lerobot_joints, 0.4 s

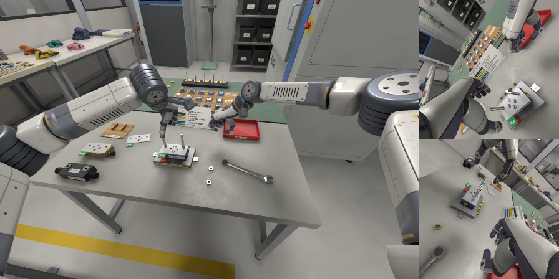R joints 104 26 -120 73 136 -42 -44, 644 -76 93, -1 0 -100, 36 93 0, 16, tips 17 25 107, 17 69 108, 6 44 74, -10 40 66, -22 39 60. L joints 84 34 -73 101 57 -91 41, 592 131 168, -4 24 -97, -96 27 11, 70, tips 15 -4 125, 21 -89 126, 4 -90 125, -12 -90 122, -27 -92 108. Torso joints 555. Base. Head -2 43. Camera 133 -4 532, 73 -3 -68, -4 -100 0
{"right_j1.pos": 103.9, "right_j2.pos": 26.5, "right_j3.pos": -119.8, "right_j4.pos": 72.9, "right_j5.pos": 135.8, "right_j6.pos": -42.0, "right_j7.pos": -43.8, "right_grip.pos": 17, "right_thumb_x.pos": 17.0, "right_thumb_y.pos": 25.0, "right_thumb_z.pos": 106.7, "right_index_x.pos": 17.0, "right_index_y.pos": 69.0, "right_index_z.pos": 107.8, "right_middle_x.pos": 6.0, "right_middle_y.pos": 43.6, "right_middle_z.pos": 74.1, "right_ring_x.pos": -10.0, "right_ring_y.pos": 40.4, "right_ring_z.pos": 66.2, "right_little_x.pos": -21.6, "right_little_y.pos": 38.8, "right_little_z.pos": 59.7, "left_j1.pos": 84.0, "left_j2.pos": 34.4, "left_j3.pos": -72.5, "left_j4.pos": 101.3, "left_j5.pos": 57.4, "left_j6.pos": -91.5, "left_j7.pos": 41.0, "left_grip.pos": 73, "left_thumb_x.pos": 15.4, "left_thumb_y.pos": -4.5, "left_thumb_z.pos": 124.6, "left_index_x.pos": 20.6, "left_index_y.pos": -89.5, "left_index_z.pos": 125.7, "left_middle_x.pos": 3.7, "left_middle_y.pos": -89.6, "left_middle_z.pos": 125.4, "left_ring_x.pos": -12.4, "left_ring_y.pos": -89.9, "left_ring_z.pos": 121.7, "left_little_x.pos": -27.3, "left_little_y.pos": -91.8, "left_little_z.pos": 108.2, "t1.pos": 555.0, "forward.pos": 0.0, "left.pos": 0.0, "turn_left.pos": 0.0, "pan.pos": -2.5, "tilt.pos": 42.9}

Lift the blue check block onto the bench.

{"right_j1.pos": 103.9, "right_j2.pos": 26.5, "right_j3.pos": -119.8, "right_j4.pos": 72.9, "right_j5.pos": 135.8, "right_j6.pos": -42.0, "right_j7.pos": -43.8, "right_grip.pos": 17, "right_thumb_x.pos": 16.9, "right_thumb_y.pos": 25.0, "right_thumb_z.pos": 105.9, "right_index_x.pos": 16.7, "right_index_y.pos": 69.2, "right_index_z.pos": 107.6, "right_middle_x.pos": 5.8, "right_middle_y.pos": 43.8, "right_middle_z.pos": 73.6, "right_ring_x.pos": -10.0, "right_ring_y.pos": 40.6, "right_ring_z.pos": 66.1, "right_little_x.pos": -21.4, "right_little_y.pos": 38.8, "right_little_z.pos": 59.7, "left_j1.pos": 83.7, "left_j2.pos": 33.5, "left_j3.pos": -73.0, "left_j4.pos": 101.1, "left_j5.pos": 56.7, "left_j6.pos": -91.8, "left_j7.pos": 41.6, "left_grip.pos": 73, "left_thumb_x.pos": 15.4, "left_thumb_y.pos": -4.1, "left_thumb_z.pos": 124.6, "left_index_x.pos": 20.6, "left_index_y.pos": -89.7, "left_index_z.pos": 125.7, "left_middle_x.pos": 3.7, "left_middle_y.pos": -89.8, "left_middle_z.pos": 125.5, "left_ring_x.pos": -12.4, "left_ring_y.pos": -90.0, "left_ring_z.pos": 121.7, "left_little_x.pos": -27.3, "left_little_y.pos": -91.9, "left_little_z.pos": 108.2, "t1.pos": 555.0, "forward.pos": 0.0, "left.pos": 0.0, "turn_left.pos": 0.0, "pan.pos": -2.5, "tilt.pos": 42.9}
